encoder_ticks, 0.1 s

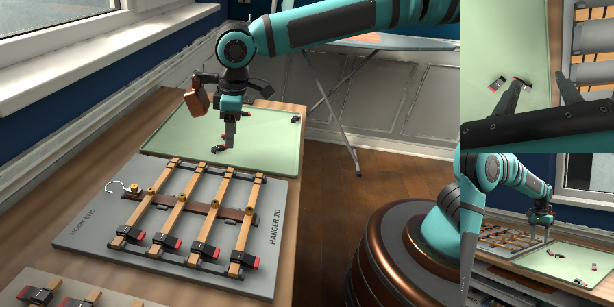R joints -7 15 91 0 73 6, 798 94 81, 0 1 -100, -1 100 1, 62. Base. Camera 738 764 467, 7 -83 -55, -99 -12 4
1966,2223,3084,2053,2884,2119,62,0,0,2048

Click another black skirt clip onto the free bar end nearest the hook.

2003,2227,3080,2049,2882,1956,62,0,0,2048
